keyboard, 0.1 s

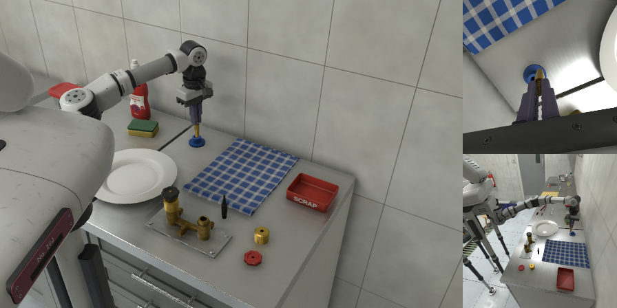R -105 730 1233, 1 100 0, -71 1 -70, 7. Base. Camera 841, 1 57 82, 100 -1 0

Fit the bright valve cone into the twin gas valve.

> d3 r3 s22 e2 x7
